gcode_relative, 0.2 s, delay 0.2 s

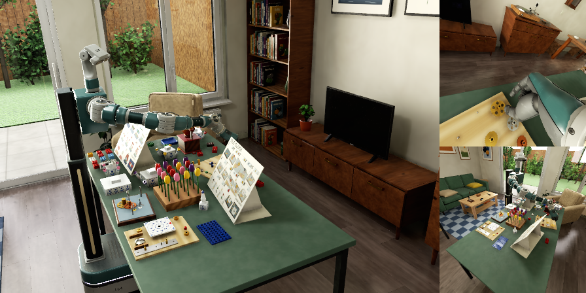R 780 -226 884, 17 21 -96, 79 -61 1, 12, tips 15 28 125, 15 66 126, 6 44 74, -10 40 66, -22 39 60. Base. Camera -90 -2203 1787, 34 86 -38, 92 -38 -4

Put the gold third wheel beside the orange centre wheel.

G91 G1 X0.4 Y-0.4 Z-10.2 A0.0 B0.0 C0.0 S12.1
